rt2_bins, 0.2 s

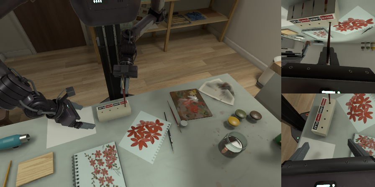R 396 -189 114, -21 52 -83, 93 37 0, 110. L 328 -4 145, 81 -28 -51, 33 94 0, 8. Base. Camera 808 -70 658, -64 19 -74, 28 96 1

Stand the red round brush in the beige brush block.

0 128 128 128 128 128 128 0 128 128 125 128 128 128 255 128 128 128
